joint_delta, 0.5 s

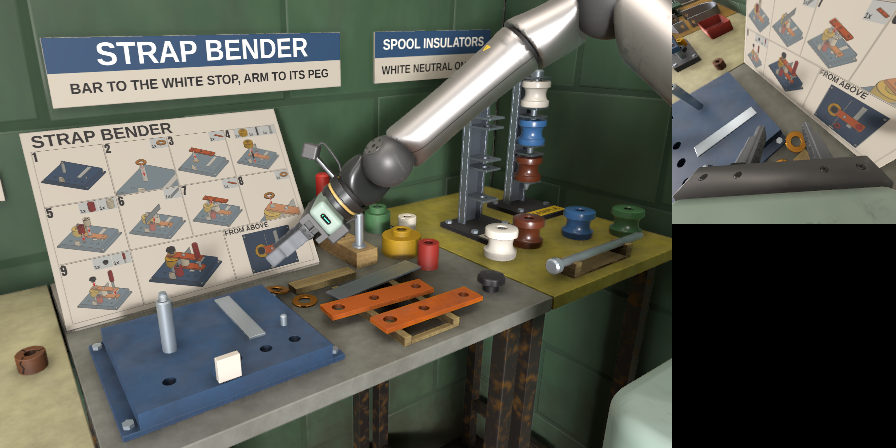R joints 18 52 50 105 -161 2 -66, 622 302 82, 43 64 -64, 80 -60 -6, 51. Torso joints 528. Camera -101 646 404, 80 -50 -33, -54 -84 -2

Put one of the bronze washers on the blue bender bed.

R534576506377517248297500
